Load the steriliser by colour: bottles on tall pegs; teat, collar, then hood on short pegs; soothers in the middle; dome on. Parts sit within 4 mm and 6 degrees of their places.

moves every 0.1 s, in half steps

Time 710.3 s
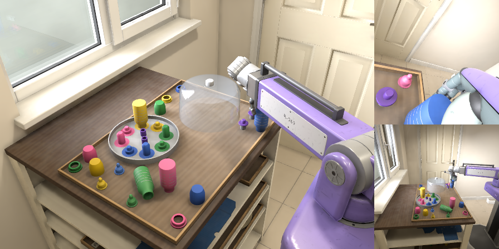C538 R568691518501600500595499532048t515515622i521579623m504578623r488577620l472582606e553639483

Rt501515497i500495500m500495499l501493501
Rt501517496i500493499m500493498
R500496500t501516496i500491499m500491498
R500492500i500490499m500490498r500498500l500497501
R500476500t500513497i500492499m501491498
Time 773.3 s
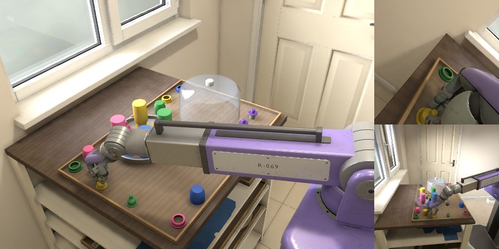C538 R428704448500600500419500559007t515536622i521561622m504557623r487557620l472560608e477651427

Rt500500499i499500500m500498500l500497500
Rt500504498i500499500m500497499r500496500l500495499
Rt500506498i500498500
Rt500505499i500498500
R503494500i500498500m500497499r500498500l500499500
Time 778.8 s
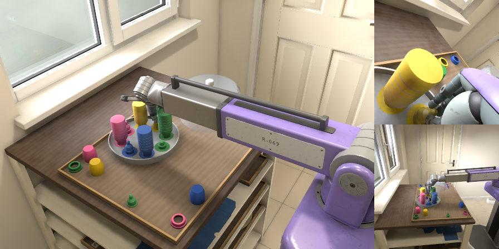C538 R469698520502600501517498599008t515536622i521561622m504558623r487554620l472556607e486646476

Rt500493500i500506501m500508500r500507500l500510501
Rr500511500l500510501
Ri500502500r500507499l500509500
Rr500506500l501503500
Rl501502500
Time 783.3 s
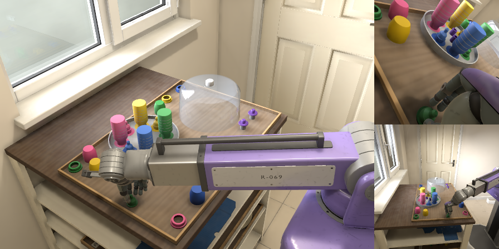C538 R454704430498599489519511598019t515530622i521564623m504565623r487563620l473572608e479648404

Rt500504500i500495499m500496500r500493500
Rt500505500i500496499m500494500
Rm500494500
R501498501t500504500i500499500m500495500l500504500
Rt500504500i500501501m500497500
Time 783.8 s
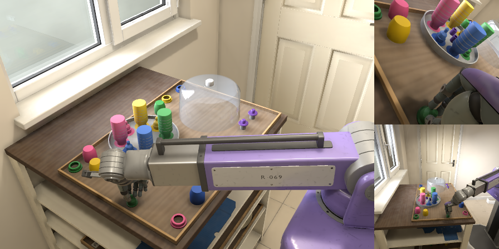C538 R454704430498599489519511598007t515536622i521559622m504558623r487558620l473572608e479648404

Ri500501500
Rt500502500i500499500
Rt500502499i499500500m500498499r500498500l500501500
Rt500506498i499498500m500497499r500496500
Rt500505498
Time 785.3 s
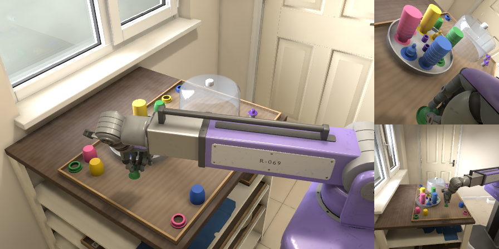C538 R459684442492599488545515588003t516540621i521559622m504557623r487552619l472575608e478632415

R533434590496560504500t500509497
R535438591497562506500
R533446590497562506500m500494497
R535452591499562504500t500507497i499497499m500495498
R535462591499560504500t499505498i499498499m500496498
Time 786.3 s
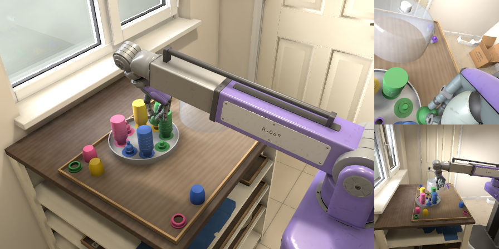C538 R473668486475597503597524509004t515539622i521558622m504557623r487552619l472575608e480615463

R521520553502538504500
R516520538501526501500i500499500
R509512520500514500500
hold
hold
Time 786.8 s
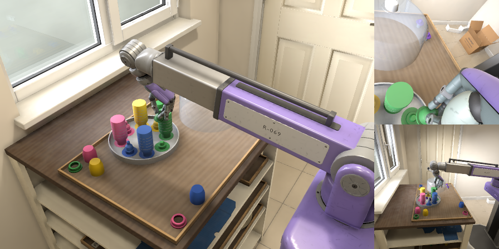C538 R476671493475597507597525493004t515539622i521558622m504557623r487552619l472575608e481618473

hold
R501512499499500499500
R500530500497500494500t500502499i499500500
R500550500494500492500
R500560500491502489500
R500566500491502489500t500504499i500499500
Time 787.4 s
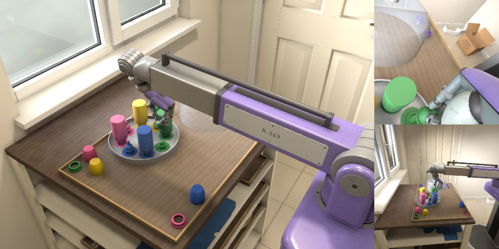C538 R476680493480598504598520491004t515538622i520559622m504556623r487552619l472575608e479626474

R500568500493502490500t500506498i500497499m500496498
R500562500494500492500t500507498
R500550500496500493500
R500536500496502496500t499507497i500497499m501496498
R501526499496502496500t499506498
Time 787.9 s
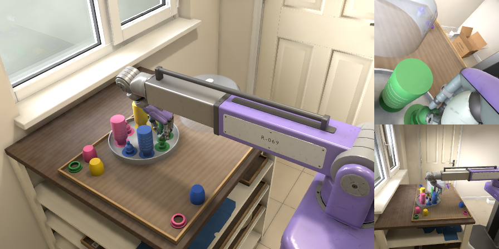C538 R475694492487599499599512489003t516540622i521559622m503556623r487552619l472575608e474639477

R501520501
R501514501499500499500
R501510501499500499500
R501506499t499505499i500498500m500497499
R501504499t500502500i500499500m500499500
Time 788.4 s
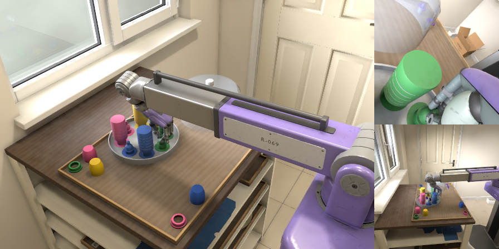C538 R475698493489599497599510489003t516539622i521559622m504556623r487552619l472575608e473643478

Rt500499500i500501500m500501500
Rr500501500l500501500
Ri500502500m500501500r500502500l500502500
Rt500499500i500503500m500501500
Rt500497500i500506501m500503500r500504500l500504499
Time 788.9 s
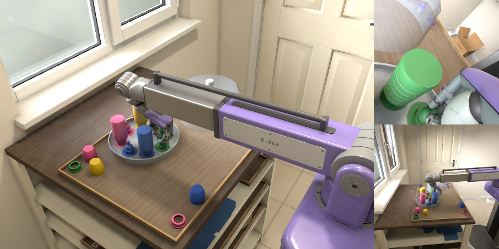C538 R475698492489599497599510489007t516538622i521561622m504558623r488554619l472576607e473643478

Rt500492500i500507500m500508500r500507500l500504499
Ri500506500r500510500
Rr500509500l500501500
Rt499498500l500499500
Rl500498500
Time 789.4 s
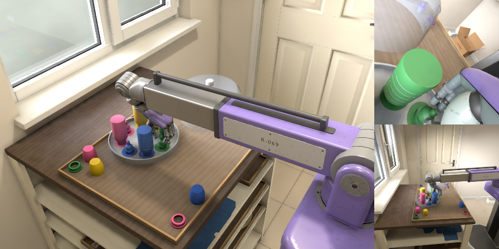C538 R475698492489599497599510489022t515530622i521568623m504566623r487565619l472580607e473643478

R503496500i500499500l500498500
R503484500501500501500i500498500l500498500
R503470500503500503500i500497500l501496501
R503446500504498507500l501496501
R504428498507496510500
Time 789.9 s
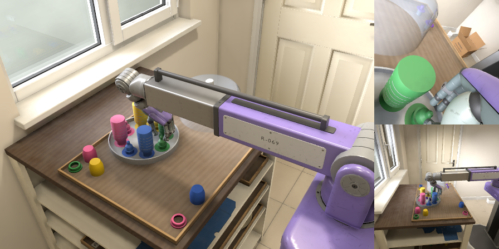C538 R475693493487599499599512489021t515530622i521566623m504566623r487566619l473575608e474639477

R507412493509492514500l500498500
R507412481510488515500t500498500i500502500m500502499r500502500l500501500
R512432456507478510500t500494500i500505500m500505499r500506500l500504499
R514460430504468501500t500491500i500509500m500508500r500509500l500508499
R518482415500462494500t500489500i500511500m500510500r500511500l500510498
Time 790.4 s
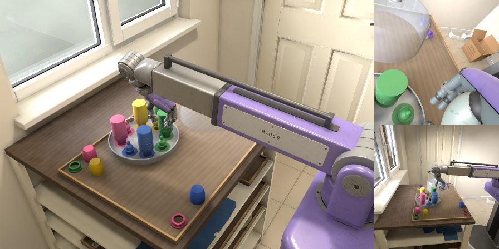C538 R477676485479598502598521505030t515525622i521570623m504570623r487571619l473577607e481623465

R518494412498460493500t500490500i500510500m500510500r500510500l500508498
R518500409497460492500r500506500
R518504409498460490500l500501500
R516508411498462487500l500499500
R518514409498462487500l500498501
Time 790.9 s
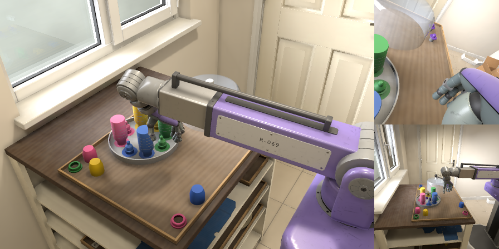C538 R481676463487599496592514537050t515515622i521580623m504580623r487580619l473584606e486624440

R518518409497462486500l500498501
R516520408497462486500
R516524408497462486500
R516528408500462486500
R518534406500462489500
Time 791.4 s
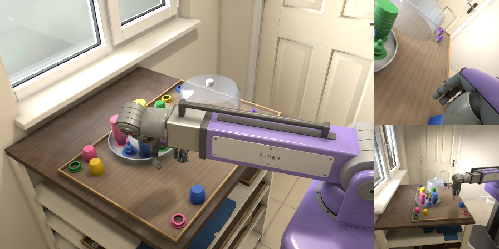C538 R485682440501600493576504565050t515515622i521580623m504580623r487580619l473582606e490631416

R516540408501462490500
R518548409501462490500
R516556411501462490500
R514562422501466493500
R513560437501472496500
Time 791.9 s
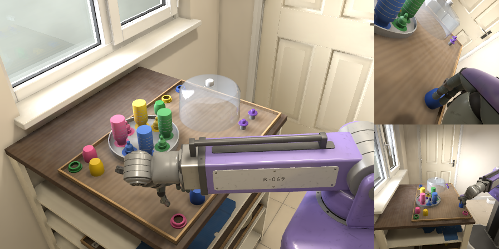C538 R489694418511599497552497585050t515515622i521580623m504580623r487580619l473582606e497643393

R509552456500482497500
R506538473499488499500
R503520489
R503508497
hold
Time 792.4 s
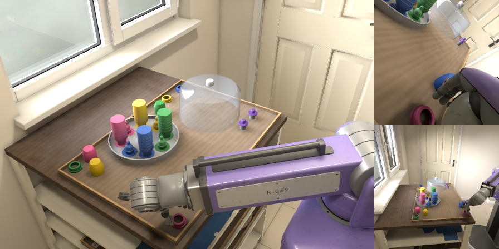C538 R490703411513599499543496590050t515515622i521580623m504580623r487580619l473582606e500650386

hold
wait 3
R500498503
hold
hold
hold
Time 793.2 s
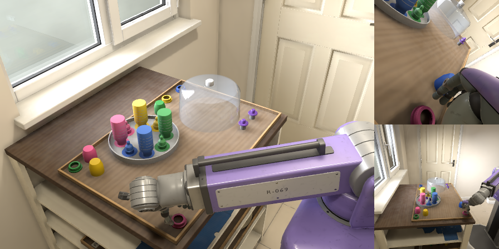C538 R490703412513599498544496590050t515515622i521580623m504580623r487580619l473582606e500650386

R503506500
R506514500
R506522500
R503522500
R501520501
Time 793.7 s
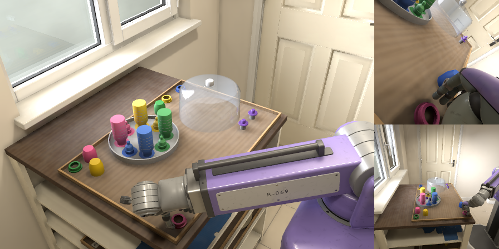C538 R490707411513599498544496590050t515515622i521580623m504580623r487580619l473582606e500653386

R501516501
R501512501
R501508501
R501504501501500499500
Rt501501500i500498500m500499500r500498500l500498500
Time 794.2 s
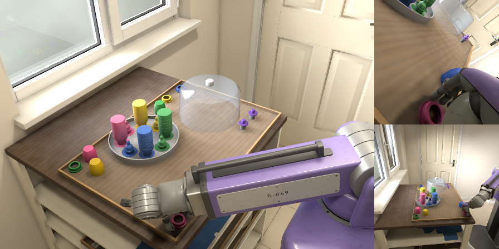C538 R490709411513599499544495590050t514515622i521580623m504580623r487580619l473582606e500655386

Rt501505500i500494500m500495500r500495500l500495501
R503502500500500500500t501508500l500495501
Rt501504500i500495500m500495500r500495500l500493501
Rt500504500i500496500m500495500r500495500l500497501
Rm500496500l500496500
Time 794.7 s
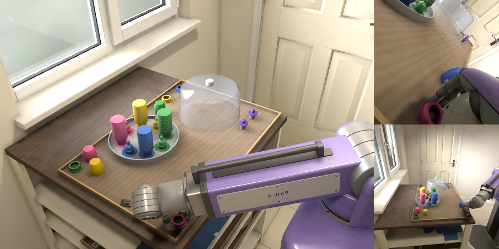C538 R490709411513599498544496590040t515518622i521572623m504573623r487573619l472575608e500655386

Rt500503500i500498500m500497500
Rt500505500
Rt501505499i500499500r500498500l500499500
Rt501509499i500497500m500498500r500496500l500496500
Rt501509498i500496499m500497499r500495500
R500500503i500495499l500496500
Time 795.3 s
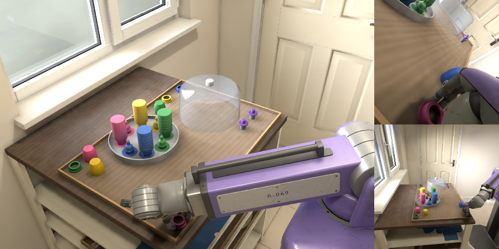C538 R490709411513599498544496590036t515520622i521571623m504571623r487567619l472569607e500655386

R500498503m500496499r500497500
R501488501
R503476503t501508499
R500458506500498500500t500509499i500495500l500499500
R493442516500492500500t500510498i500494499m501496499
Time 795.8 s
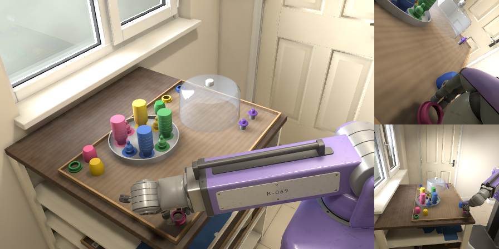C538 R490704412513599499543495590034t515521622i521570623m503571623r488565619l472568607e500652386

R480434541500480500500t500511498i500493499m501495499
R469436567500468500500t501513497i499492499m501494499r500499500l500499500
R461440584500460500500t501515497i499492499m500493499
R460444589501458501500t501516496i499491499m500493498
R461450587501458501500t501515497i500492499m500494499r500499500l500499500
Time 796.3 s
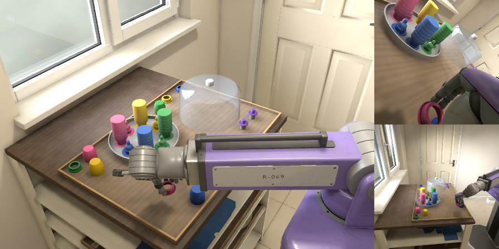C538 R482689429513599502516496599033t515522622i521570623m504571623r488564619l472567607e499639396

R461454587501456501500t501510498i500494499m500495499
R461456587501456501500t501508499i500496499m500496499
R461460587501456501500t500505499
R461462587501458501500t500504499i500497500m500497499
R461464587501458501500t500504499i500498500
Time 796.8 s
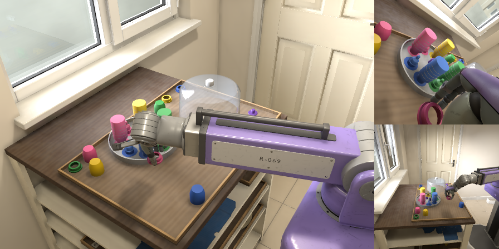C538 R472679450512599506480497598035t515520622i521570623m504570623r488564619l472566607e499631412

R461466587503458503500t500504499
R461470587501456501500t500504499
R461474587501456501500t500503499
R460476589501456501500t500503500i500499500
R458480587500458503500
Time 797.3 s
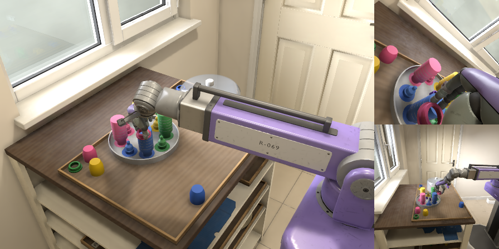C538 R462673471509599510447496585035t515519622i521570623m504570623r488564619l472566607e498626432

R460482586500458503500t500504500
R461486587500458503500
R461490587501458501500
R460494589501458501500t500503499
R461500587501458501500m500498499
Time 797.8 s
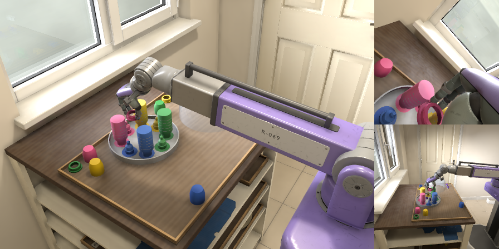C538 R451670492505599512421497561035t515520622i521570623m504570623r488564619l472566607e494623455

R461508587500458503500
R461514587500458503500
R464520581500460503500
R469524570501466501500t500504500
R477522553500474500500
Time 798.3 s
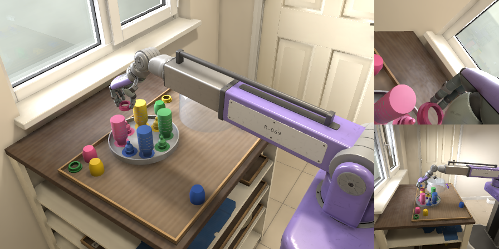C538 R442675511501599513406496533035t515520622i521570623m503570623r488564619l472566607e489626480

R485516536500482500500
R493508519499490501500m501498500
hold
hold
R501498499501500501500t500503499
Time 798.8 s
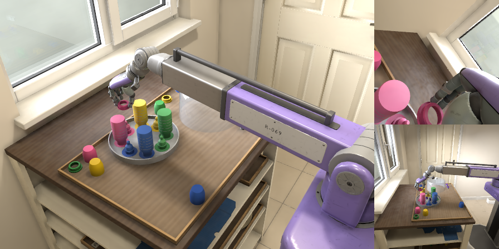C538 R441677515500599513404496527035t515520623i521570623m504571623r488564619l472566607e487628487

hold
hold
R501514499
R501530499497500500500
R500546500
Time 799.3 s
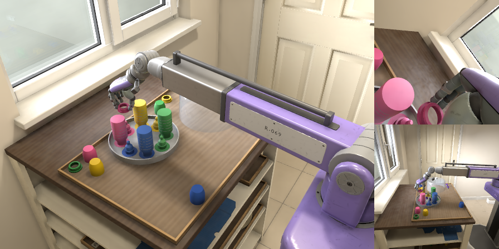C538 R440681514499599512404496527036t515520622i521570623m504570623r488564619l472566607e487631487

R500554500497500500500
R500562500499500499500
R500566500497500497500
R500560500
R500548500497500500500
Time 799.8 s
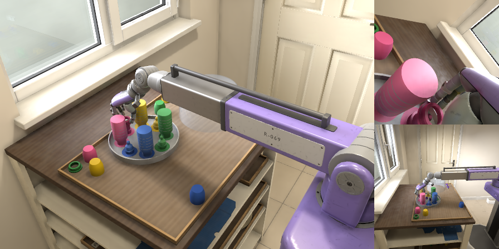C538 R440696514501599510404498527036t515520622i521570623m504570623r488564619l472566607e486643488

R501536499
R503526500
R503520500
R503516500
R501510499
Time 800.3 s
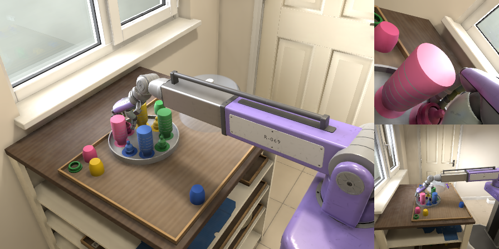C538 R440703514500600510404498527036t515520622i521570623m504570623r488564619l472566607e486650489

R501506499
hold
hold
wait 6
R504502498
R504506498
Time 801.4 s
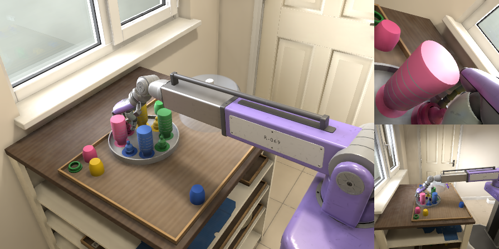C538 R440704514500600510404498527036t515520622i521570623m504570623r488564619l472566607e486651489

R504508498
R501506499t500502500i500499500m500499500
R501504499t500501500i500499500
Rt500499500i500501500m500501500
Rr500501500l500501500
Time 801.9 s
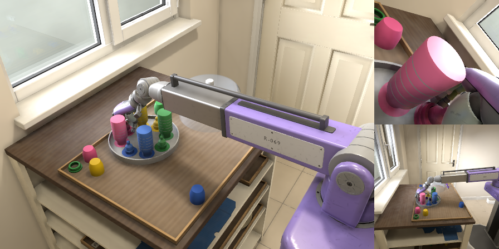C538 R440705514500600510404498527037t515519622i521570623m504571624r488564619l472566607e486652488

Rt500499500i500502500m500501500r500502500l500502500
Rt500499500m500501500
Rt500497500i500503500m500503500r500504500l500504500
Rt500495500i500507500m500507500r500508500l500508500
Rt500497500r500511500l501509500
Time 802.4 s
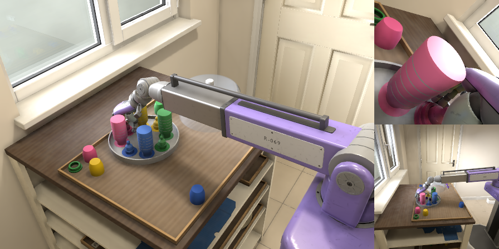C538 R440705514500600510404498527046t515515622i521576623m504576624r487570619l472572608e486652488

Rt501500500r500510500
Rt500502500l500506499
hold
R503496500
R503484500
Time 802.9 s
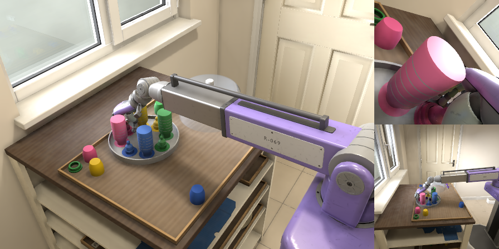C538 R440705514500600510404498527047t515516622i521578623m504579624r487578619l472580607e486652488

R503468500
R503444500
R503422500t500499500i500502500m500501500r500502500l500502500
R504402504500504500500
R509390511500508500500r500502500
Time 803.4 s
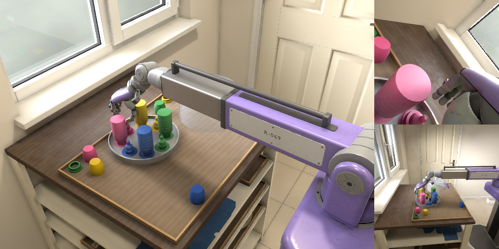C538 R440688515501600510404498528049t515516622i521580623m504579624r487580619l472581606e486640488

R518388525500518500500t500499500
R526398539499528501500
R532424553499536501500
R535452559499540501500
R538476561499540501500
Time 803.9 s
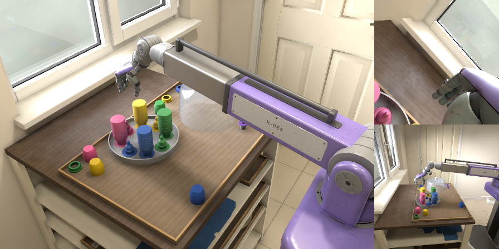C538 R447670526502600508415498552050t515515622i521580623m504580624r487580619l472582606e489622492

R540490560500542500500
R540502560501542501500
R538510561501542501500
R538518561501542501500
R537522560500542500500
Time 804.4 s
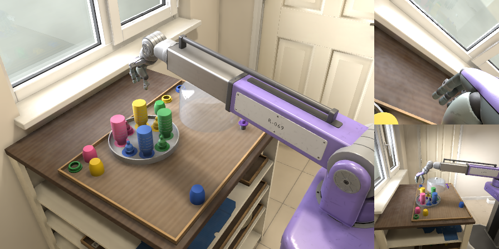C538 R456672541504600507438497579050t515515622i521580623m504580624r487580619l472582606e492623499

R538528559500542500500
R540534560499542501500
R540538560501542501500
R538540561501542501500
R535546559501540501500
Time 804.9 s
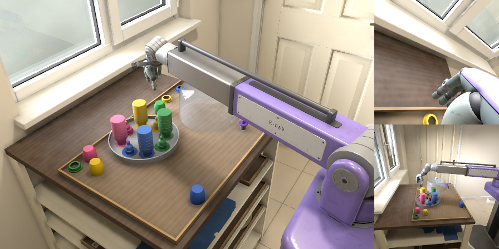C538 R465681556504600505470497595050t515515622i521580623m504580624r487580619l472582606e491631508

R538550559501540501500
R538554559501542501500
R538558559500542500500
R534562554500538500500
R531562546501532501500
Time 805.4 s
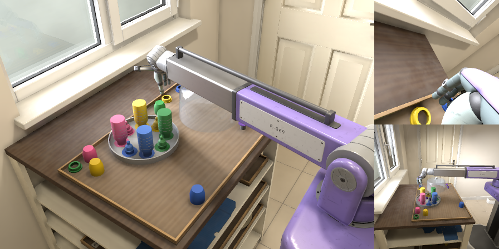C538 R473696570505600503503497600050t515515622i521580623m504580624r487580619l472582606e490643520

R521552531501520501500
R512542514500510500500
R503522503
R501508499
hold
hold
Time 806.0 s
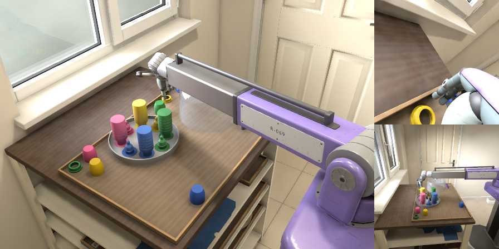C538 R475703573505600503510497599050t515515622i521580623m504580624r487580619l472582606e489651523

hold
R501504499
R501512499
R501520499
R500522500
R503520500
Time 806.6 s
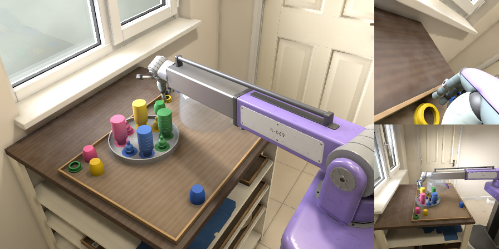C538 R475707573505600503510497599050t515515622i521580623m504580624r487580619l472582606e489654524

R503514500
R503510500
R501506499
R501504499
hold
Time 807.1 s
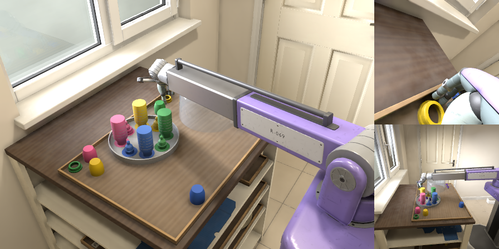C538 R475710573505600503510497599049t515515622i521580623m504580624r487580619l472582606e489656524

Rt500502500i500503500m500497500r500498500l500498500
Rt500505500i500499500m500493500r500495500l501495501
Ri500495500l500496501
Ri500492500m500494500r500495500l500495501
Rr500495500
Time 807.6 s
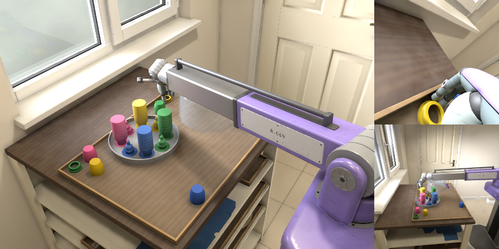C538 R475710573505600503510497599041t515518622i521576623m504573624r487575619l472576607e489656524

Rt500498499i500494499m500498499l500496500
Rt501506498i499492499m500496498r500494500l500494500
Rm500497499r500493500l500493500
Rt501507499i500496500
R501496499t500507500i500496500m500498500l500496500
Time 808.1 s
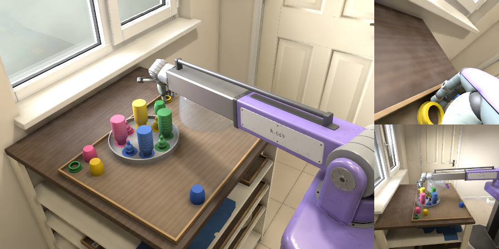C538 R475710573505600503510497599037t515519621i521571623m504571623r487566619l472568608e489657524

R501494499t500507499m500497499r500498500
R501488499t500508499i500494499m500496499r500498500l500497500
R501478499t501509498i500493499m500494499r500497500
R501460499t501510498i500492499l501498500
R503442497t501512498
